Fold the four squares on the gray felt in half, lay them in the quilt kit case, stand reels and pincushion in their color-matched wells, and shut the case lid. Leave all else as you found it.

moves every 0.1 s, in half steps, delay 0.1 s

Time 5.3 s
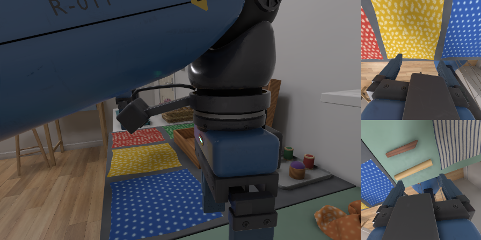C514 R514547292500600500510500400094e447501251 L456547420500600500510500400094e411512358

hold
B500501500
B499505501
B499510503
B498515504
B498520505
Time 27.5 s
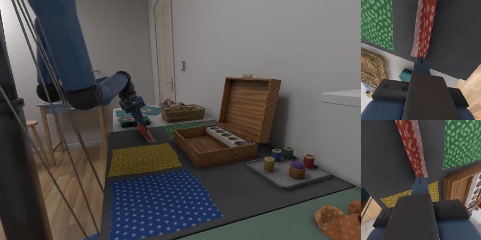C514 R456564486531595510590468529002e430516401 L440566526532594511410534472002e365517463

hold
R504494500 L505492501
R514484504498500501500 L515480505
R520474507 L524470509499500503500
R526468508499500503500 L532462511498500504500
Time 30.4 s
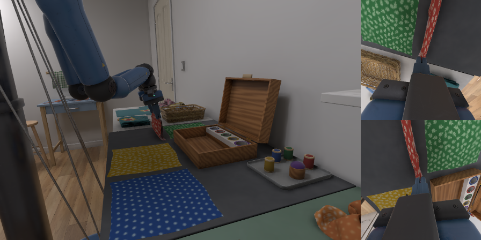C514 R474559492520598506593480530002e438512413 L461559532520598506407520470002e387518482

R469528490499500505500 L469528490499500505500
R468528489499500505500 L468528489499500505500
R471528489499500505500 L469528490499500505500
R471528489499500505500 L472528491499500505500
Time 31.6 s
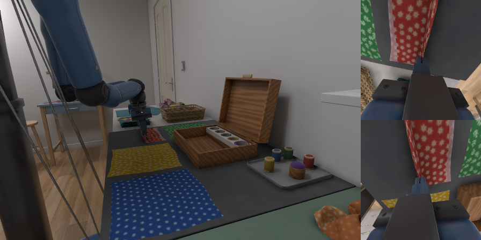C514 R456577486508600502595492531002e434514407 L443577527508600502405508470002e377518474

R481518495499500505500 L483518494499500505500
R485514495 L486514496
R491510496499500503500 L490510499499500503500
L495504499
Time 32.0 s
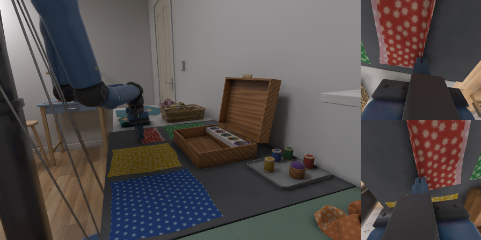C514 R452582485504600501595496531002e433514406 L439582525505600501405505470002e375518473

hold
hold
hold
R502500499500500500513 L503498501500500500513
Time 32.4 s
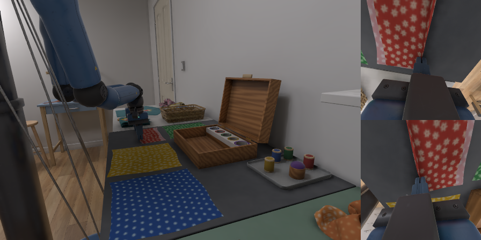C514 R451582485503600501595497531002e433514406 L438582525504600501405504470002e375518473

R500498500499500498521 L500498500500500500521
L500498500
R500498500500500500521 L500498500500500500526
R500496500 L500496500
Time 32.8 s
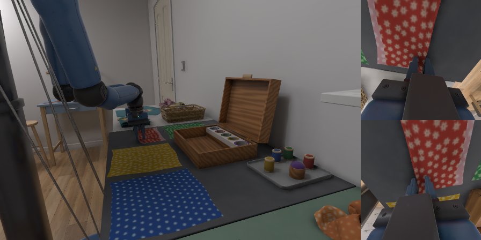C514 R451582485504600501595496531029e433514406 L438582525504600501405504470026e375518473

R500494500500500500503 L500494500
R500490500 L500490500
R500484500 L500486500500500500505
R502480499499500503500 L502480499
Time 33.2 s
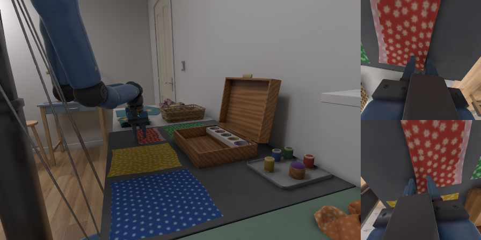C514 R451580485504600501595496531033e433514406 L438580525504600501405504470035e375518473

R503476501499500503505 L502474499499500503500
R503472501 L503472501
R503474501 L503474501501500502505
R503478501498500501500 L501478502
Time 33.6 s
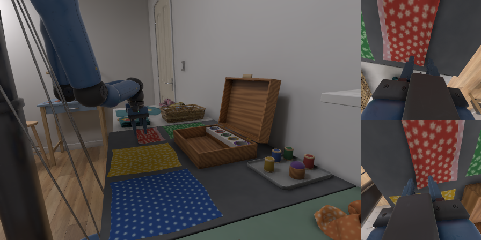C514 R452575485503600501595497531038e433514406 L439575525503600501405503470040e376518474

R500482500 L501482502498500501500
R500490500
R500498500500500500503
hold
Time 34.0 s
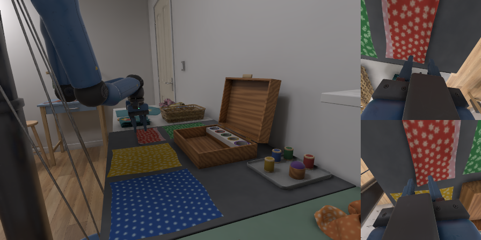C514 R452572485502600500595498531038e434514407 L439572525502600500405502470040e377518474

hold
hold
hold
hold
R517486506 L519486505
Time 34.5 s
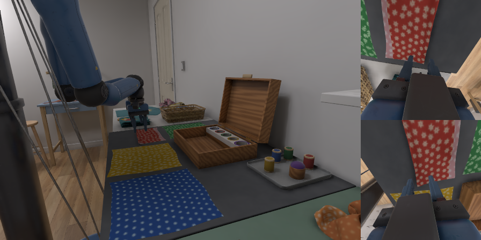C514 R452572485502600500595498531041e434514407 L439572525502600500405502470040e377518474

R538472513501502502500 L539472512500500500503
R552464518501502502503 L554464517501502502500
R559460519498502501504 L563460521499502503504
R565458520498502501500 L569456523498502501500
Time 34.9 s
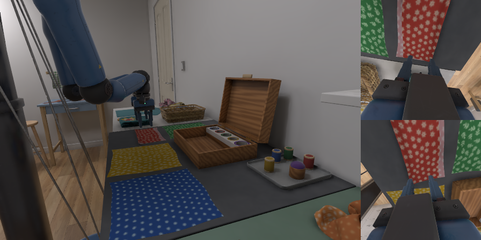C514 R461565488501600501595499530041e436513410 L448566528501600501404501470044e383518479

R566458522498502501505 L569458523
R565460520500502500500 L568462521500502500500
R562466520500502500500 L565466520
R560474521500502500500 L562472520500502500503
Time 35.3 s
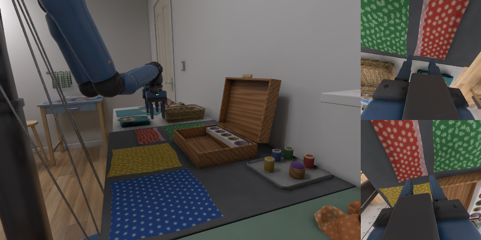C514 R475557492500600500596500528046e443508418 L464557533501600500404500472044e397516488

R560478521 L563478521
R562482520500502500503 L565482520500502500500
R565482520 L566482522
R566482522 L566484522
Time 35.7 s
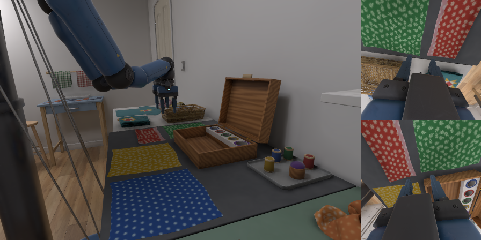C514 R489552496500600500596500527049e451503426 L478552538500600500404500473047e410510496

R563484521 L565484520
R560486521 L562484520
R558486520 L559486519502502499503
R553486516 L552488518
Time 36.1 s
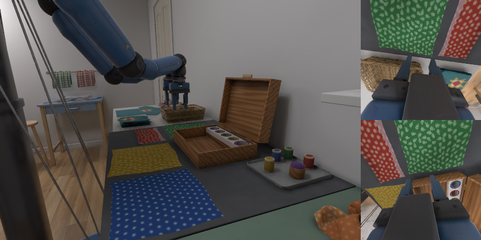C514 R503549501500600499596500527049e460494433 L492549542500600500404500473047e422503502

R545488513 L546488515
R538492513502502499500 L537490511499500498500
R528494509 L528492509
R514494504 L515496505
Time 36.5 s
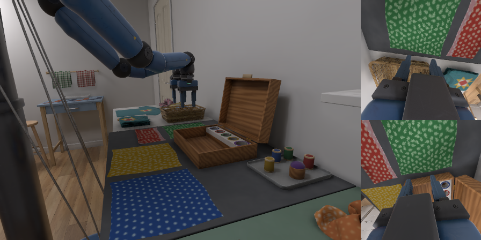C514 R513547504500600500597500526049e467485438 L502547545500600500403500474050e431495506

hold
hold
L499498498
hold
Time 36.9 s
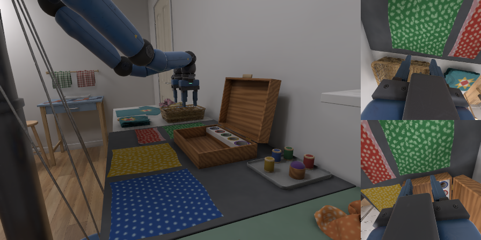C514 R514547504500600500597500526049e469484439 L503547546501600500403501474050e433493507

hold
R500504500 L500504500
R500514500e501510502 L500514500e500514500
R500526500e501528502 L497526499e500530500
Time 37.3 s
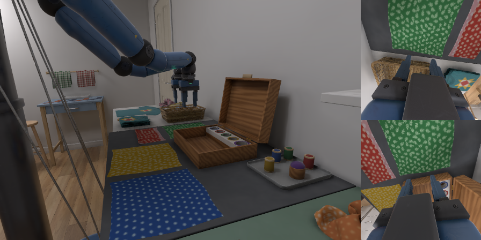C514 R514547504500600500597500526049e469484439 L503547546501600500403501474050e433493507

R500538500e501538502 L498538501e500540500
R500548500e501538502 L500548500e500540500
R500546500e501538502 L502546499e500538500
R500542500e501538502 L500542500e500538500
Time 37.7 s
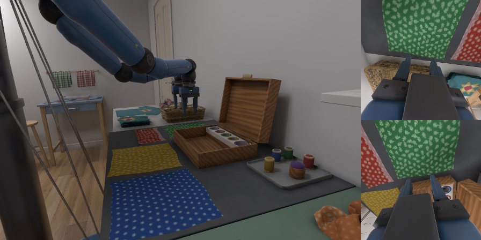C514 R514557504500600500597500526049e469491439 L503557546500600500403500474050e433501507

R500536500e500538500 L500536500e500538500
R499534498e500538500 L499534498e500538500
R497536499e500538500 L499534498e500538500
R500536500e501538502 L500536500e500538500
